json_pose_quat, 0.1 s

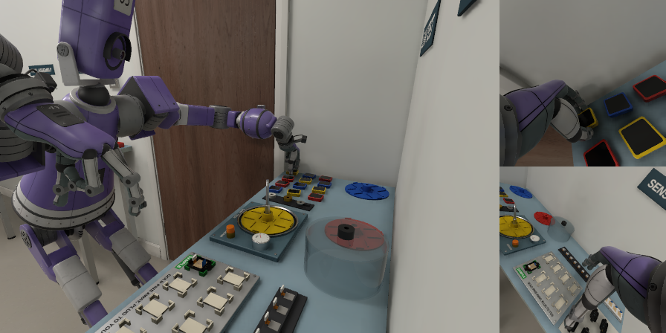R 447 -230 1033, -1 0 -100, 94 35 0, 96, tips 15 -12 123, 24 105 124, 6 106 125, -10 40 67. L 443 589 823, 0 0 -100, 7 -100 0, 34, tips 15 -22 124, 23 -71 125, 6 -71 125, -10 -40 64. Base. Camera 798 -422 1193, -46 83 -31, 88 48 -2
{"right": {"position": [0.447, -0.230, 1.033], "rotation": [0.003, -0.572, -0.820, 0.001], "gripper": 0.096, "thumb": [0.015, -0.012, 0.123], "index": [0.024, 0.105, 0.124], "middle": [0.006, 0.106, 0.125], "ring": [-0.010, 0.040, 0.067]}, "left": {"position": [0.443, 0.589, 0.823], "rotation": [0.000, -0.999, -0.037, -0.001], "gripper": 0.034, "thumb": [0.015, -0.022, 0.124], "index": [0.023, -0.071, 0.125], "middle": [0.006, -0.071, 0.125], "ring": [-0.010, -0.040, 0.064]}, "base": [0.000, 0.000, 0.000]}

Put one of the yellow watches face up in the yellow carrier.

{"right": {"index": [0.023, 0.106, 0.124], "ring": [-0.010, 0.040, 0.066]}, "left": {"position": [0.447, 0.574, 0.844], "rotation": [0.000, -1.000, -0.002, -0.001], "gripper": 0.018, "thumb": [0.016, -0.036, 0.121], "index": [0.023, -0.065, 0.125], "middle": [0.006, -0.064, 0.123], "ring": [-0.010, -0.040, 0.061]}}
